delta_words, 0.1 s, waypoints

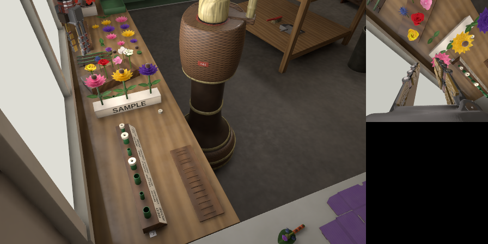R -450 590 993, -1 100 -5, 93 -1 -38, 45. Base. Camera 1772, 0 73 68, 100 0 0

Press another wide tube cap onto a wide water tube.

R down 1 near 1 B447459500
